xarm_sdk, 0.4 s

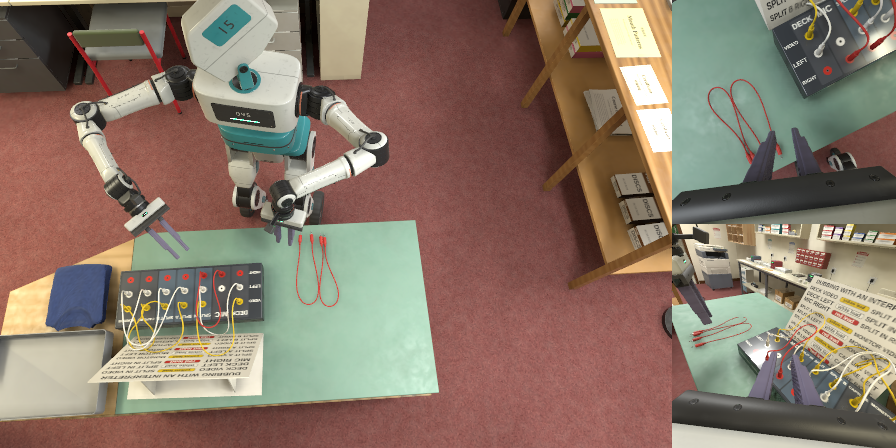R 608 -106 199, 50 71 -49, 82 -58 -1, 26. L 500 194 140, 18 -3 -98, -11 -99 1, 29. Base. Camera 962 401 1507, -37 -3 -93, -15 99 2
right.set_servo_cartesian([608.1, -106.3, 198.8, -179.4, -60.6, 54.2])
right.set_gripper_position(172)
left.set_servo_cartesian([499.9, 193.6, 139.6, 179.7, -10.4, -6.2])
left.set_gripper_position(192)
base.move(0.0, 0.0, 0.0)

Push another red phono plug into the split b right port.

right.set_servo_cartesian([608.0, -106.3, 198.8, -179.3, -60.6, 54.2])
left.set_servo_cartesian([472.5, 231.6, 121.4, 179.9, 5.7, -0.2])
base.move(-0.1, 0.0, 0.0)
